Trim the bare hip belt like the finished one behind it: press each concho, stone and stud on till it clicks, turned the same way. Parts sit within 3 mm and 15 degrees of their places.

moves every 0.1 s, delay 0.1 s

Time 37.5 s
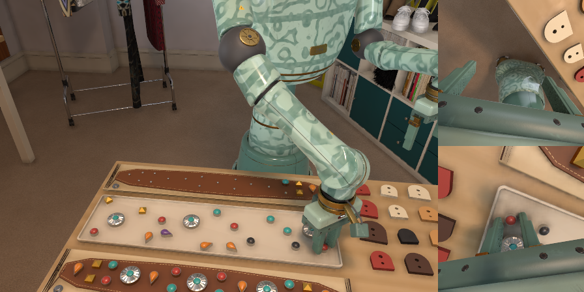C535 R558654380500600500412500453028e512559420 L637634453500600500413500450110e612590521

R500500500500499501473
hold
R500499500500500500500
hold
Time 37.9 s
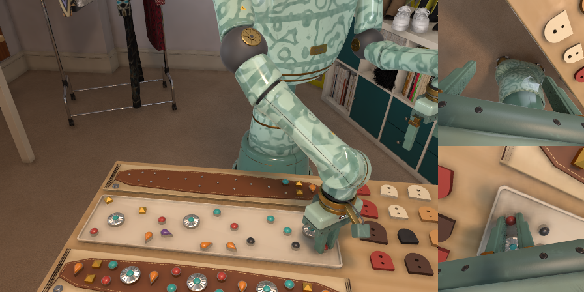C535 R559654380499600500412499452017e513559420 L637634453500600500413500450110e612590521

R500498500
R500490501
R500481502
R498480506500499500500
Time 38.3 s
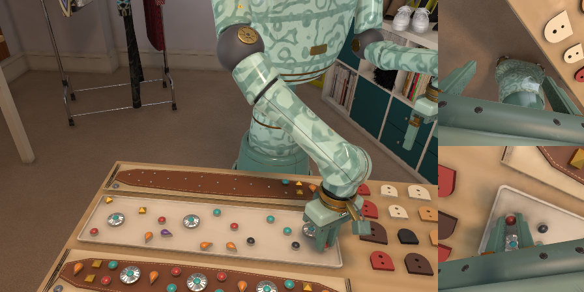C535 R559651380500600500412499452017e511558419 L637634453500600500413500450110e612590521

R495485515501498500500
R491489527501495499500
R487493537500493500500
R486496542500493500500
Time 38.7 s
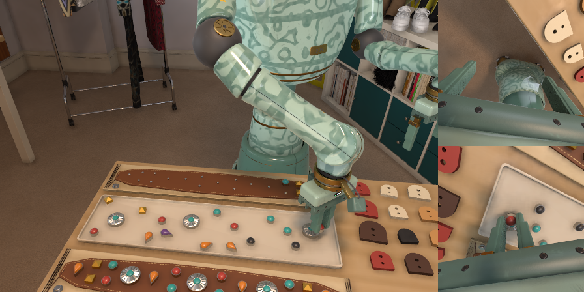C535 R556645387500600500414500448017e500554416 L637634453500600500413500450110e612590521

R486498543501493500500
R486500542501493500500
R486501543501493500500
R487501542501493500500
